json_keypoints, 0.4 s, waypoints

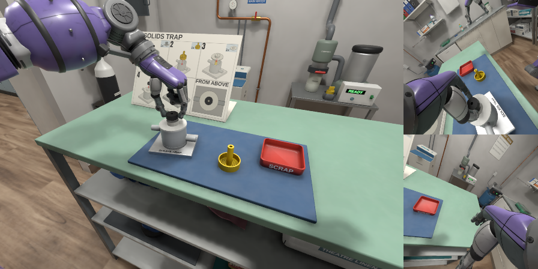R 389 -161 217, 0 0 -100, 91 -42 0, 96, tips 15 -12 123, 21 106 124, 4 106 125, -13 107 122. L 556 259 114, 0 -1 -100, -18 98 -1, 16, tips 15 -25 124, 15 -69 125, 7 -44 74, -10 -40 66. Head 22 34. Camera 205 33 326, 77 31 -56, 38 -93 0
{"right": {"points": [388.3, -160.8, 336.5, 336.0, -136.4, 216.4, 441.1, -185.4, 216.6], "thumb": [14.9, -12.0, 123.1], "index": [21.1, 105.6, 124.2], "middle": [3.9, 106.3, 125.3], "ring": [-12.6, 106.7, 121.6]}, "left": {"points": [556.5, 259.4, 234.4, 552.8, 276.3, 114.3, 559.5, 240.7, 114.5], "thumb": [14.7, -25.4, 124.4], "index": [14.9, -69.5, 125.1], "middle": [6.6, -43.6, 74.3], "ring": [-9.9, -39.9, 65.8]}, "head": [0.385, 0.595]}

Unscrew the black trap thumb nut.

{"right": {"points": [388.3, -160.4, 336.6, 335.7, -136.5, 216.5, 440.9, -185.2, 216.7]}, "left": {"points": [556.3, 259.0, 234.4, 552.8, 268.6, 114.4, 559.3, 249.6, 114.4], "thumb": [15.9, -34.7, 122.1], "index": [16.0, -60.8, 123.6], "middle": [6.6, -43.8, 71.9], "ring": [-9.9, -40.4, 63.5]}}
